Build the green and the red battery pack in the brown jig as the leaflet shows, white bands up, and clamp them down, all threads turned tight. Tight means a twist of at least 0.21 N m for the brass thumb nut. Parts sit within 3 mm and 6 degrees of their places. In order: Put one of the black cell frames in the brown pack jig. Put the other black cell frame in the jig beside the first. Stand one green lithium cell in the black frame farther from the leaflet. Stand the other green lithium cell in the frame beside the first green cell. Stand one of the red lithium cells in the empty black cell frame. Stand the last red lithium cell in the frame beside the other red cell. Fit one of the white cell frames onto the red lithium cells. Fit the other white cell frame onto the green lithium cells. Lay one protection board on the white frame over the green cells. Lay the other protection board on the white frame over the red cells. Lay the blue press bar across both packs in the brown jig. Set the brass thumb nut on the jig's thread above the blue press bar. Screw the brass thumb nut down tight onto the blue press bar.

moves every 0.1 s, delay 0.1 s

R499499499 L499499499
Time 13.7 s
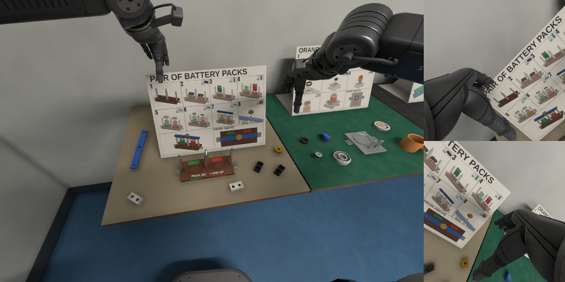C546 R552564353500600500494500600081t513490603i518589604m503590605r489590602l476588586e610525279 L465547361500600500506500400081t513510603i518411604m503410605r489410602l476412586e411504286

R499497499 L499497499
R499490499e499491501 L499491499e501492501
R500481499e499483501 L499482498e501483501
R500472498e499475501 L499473498e501476501
R500468498e499473501 L499468498e501474501
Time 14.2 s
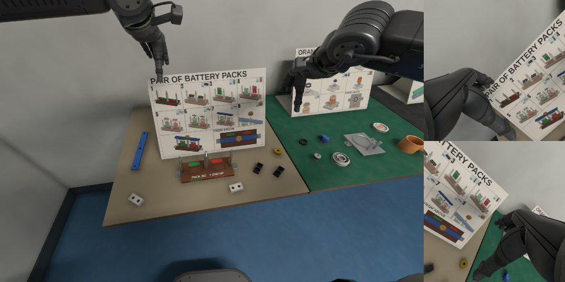C546 R552563353500600500494500600081t513490603i518589604m503590605r489590602l476588586e610525279 L465546361500600500506500400081t513510603i518411604m503410605r489410602l476412586e411504285

R499470498e499473501 L500470499e501474501
R499472499e499473501 L500471499e501474501
R499474499e499473501 L500474499e501475501
R499474499e499474501 L499474499e500475501
R499478499e500475501 L499478499e500476502
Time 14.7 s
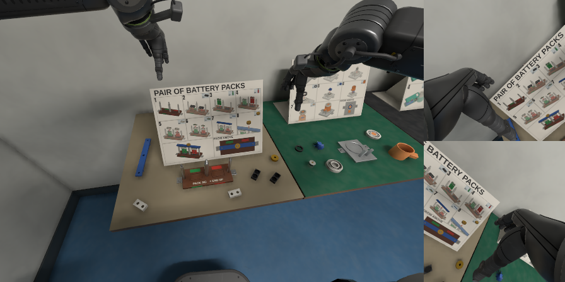C546 R552562353500600500494500600081t513490603i518589604m503590605r489590602l476588586e610524279 L465545361500600500506500400081t513510603i518411604m503410605r489410602l476412586e411504285

R499486499e500482502 L499486498e499482502
hold
R500498499
hold
hold
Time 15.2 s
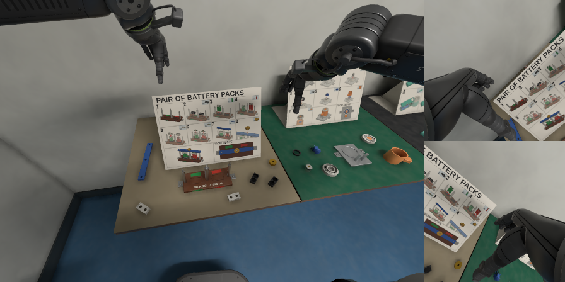C546 R552564353500600500494500600081t513490603i518589604m503590605r489590602l476588586e610525279 L465548361500600500506500400081t513510603i518411604m503410605r489410602l476412586e411505286

hold
hold
L499499499 B505494506
B514484516
B524474527
B528469532
